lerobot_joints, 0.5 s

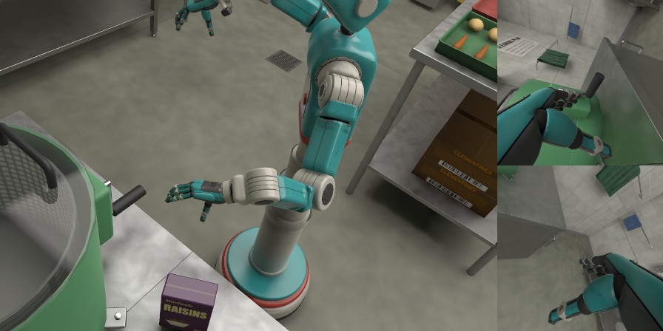R joints 113 7 -72 79 -111 101 -113, 386 32 1159, 0 0 -100, 100 0 0, 63, tips 10 -8 81, 14 69 82, 3 70 83, -8 70 80, -19 69 68. L joints 9 42 47 97 63 -74 -49, 332 422 1001, 44 21 -87, -88 28 -38, 63, tips 10 8 81, 14 -69 82, 3 -70 83, -8 -70 80, -19 -69 68. Torso joints 384. Camera 309 947 1698, -9 -69 -72, -98 -5 18
{"right_j1.pos": 113.3, "right_j2.pos": 7.5, "right_j3.pos": -72.3, "right_j4.pos": 79.3, "right_j5.pos": -110.6, "right_j6.pos": 100.9, "right_j7.pos": -113.0, "right_grip.pos": 100, "right_thumb_x.pos": 9.8, "right_thumb_y.pos": -7.6, "right_thumb_z.pos": 81.3, "right_index_x.pos": 13.9, "right_index_y.pos": 69.4, "right_index_z.pos": 82.1, "right_middle_x.pos": 2.6, "right_middle_y.pos": 69.8, "right_middle_z.pos": 82.7, "right_ring_x.pos": -8.3, "right_ring_y.pos": 70.1, "right_ring_z.pos": 80.3, "right_little_x.pos": -18.6, "right_little_y.pos": 68.6, "right_little_z.pos": 67.6, "left_j1.pos": 8.6, "left_j2.pos": 41.7, "left_j3.pos": 46.5, "left_j4.pos": 97.3, "left_j5.pos": 62.8, "left_j6.pos": -74.1, "left_j7.pos": -48.6, "left_grip.pos": 100, "left_thumb_x.pos": 9.9, "left_thumb_y.pos": 7.6, "left_thumb_z.pos": 81.3, "left_index_x.pos": 13.9, "left_index_y.pos": -69.4, "left_index_z.pos": 82.1, "left_middle_x.pos": 2.6, "left_middle_y.pos": -69.8, "left_middle_z.pos": 82.7, "left_ring_x.pos": -8.3, "left_ring_y.pos": -70.2, "left_ring_z.pos": 80.2, "left_little_x.pos": -18.6, "left_little_y.pos": -68.7, "left_little_z.pos": 67.6, "t1.pos": 384.0}

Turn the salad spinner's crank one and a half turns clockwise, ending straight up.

{"right_j1.pos": 113.4, "right_j2.pos": 7.3, "right_j3.pos": -72.2, "right_j4.pos": 79.4, "right_j5.pos": -110.6, "right_j6.pos": 101.1, "right_j7.pos": -112.7, "right_grip.pos": 100, "right_thumb_x.pos": 9.8, "right_thumb_y.pos": -7.6, "right_thumb_z.pos": 81.3, "right_index_x.pos": 13.9, "right_index_y.pos": 69.4, "right_index_z.pos": 82.1, "right_middle_x.pos": 2.6, "right_middle_y.pos": 69.8, "right_middle_z.pos": 82.7, "right_ring_x.pos": -8.3, "right_ring_y.pos": 70.0, "right_ring_z.pos": 80.3, "right_little_x.pos": -18.6, "right_little_y.pos": 68.6, "right_little_z.pos": 67.6, "left_j1.pos": 23.2, "left_j2.pos": 31.1, "left_j3.pos": 31.9, "left_j4.pos": 95.0, "left_j5.pos": 54.8, "left_j6.pos": -66.3, "left_j7.pos": -64.0, "left_grip.pos": 100, "left_thumb_x.pos": 9.9, "left_thumb_y.pos": 7.6, "left_thumb_z.pos": 81.3, "left_index_x.pos": 13.9, "left_index_y.pos": -69.4, "left_index_z.pos": 82.1, "left_middle_x.pos": 2.6, "left_middle_y.pos": -69.8, "left_middle_z.pos": 82.7, "left_ring_x.pos": -8.3, "left_ring_y.pos": -70.2, "left_ring_z.pos": 80.2, "left_little_x.pos": -18.6, "left_little_y.pos": -68.7, "left_little_z.pos": 67.6, "t1.pos": 384.2}
